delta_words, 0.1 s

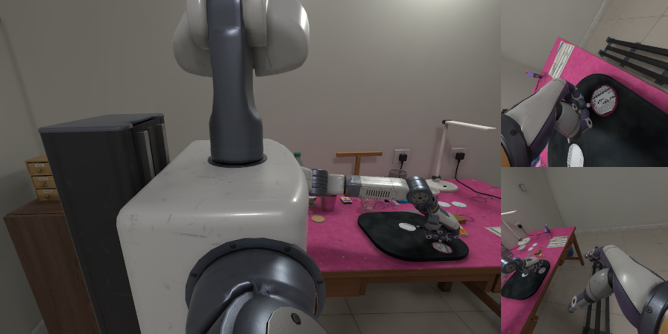R 438 228 249, 10 67 74, 99 -2 -12, 96, tips 15 -12 123, 21 106 124, 4 106 125, -13 107 122, -28 104 102. L 632 516 707, 7 97 23, -97 2 24, 0, tips 18 -35 106, 19 -56 107, 6 -44 65, -10 -41 59, -21 -40 53. Base. Camera 533, -1 32 95, 100 3 0

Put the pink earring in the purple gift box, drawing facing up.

R right 0 L left 1 up 18 near 4 tipaway 1 ccw 1t500498500i500502500m500500500r499499499l500500500
